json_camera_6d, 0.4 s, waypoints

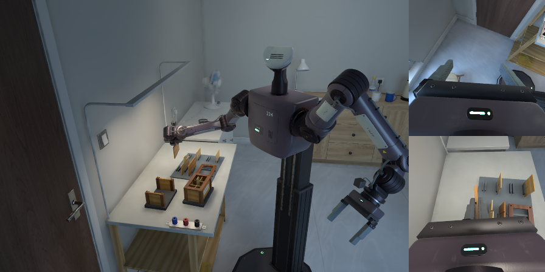R -186 43 1976, 13 30 94, 99 -1 -14, 7. L 442 296 948, -63 77 15, -17 -32 93, 110. Base. Camera 1055, -4 -91 -41
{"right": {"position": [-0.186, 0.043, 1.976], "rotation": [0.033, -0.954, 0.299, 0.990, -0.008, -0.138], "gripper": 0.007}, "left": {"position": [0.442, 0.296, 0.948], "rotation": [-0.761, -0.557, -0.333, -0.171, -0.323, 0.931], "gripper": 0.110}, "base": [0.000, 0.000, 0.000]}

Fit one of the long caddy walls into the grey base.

{"right": {"position": [-0.213, 0.057, 1.914], "rotation": [-0.404, -0.889, 0.217, 0.868, -0.298, 0.398], "gripper": 0.000}, "left": {"position": [0.442, 0.297, 0.947], "rotation": [-0.761, -0.556, -0.333, -0.171, -0.324, 0.930], "gripper": 0.110}, "base": [0.000, 0.000, 0.000]}
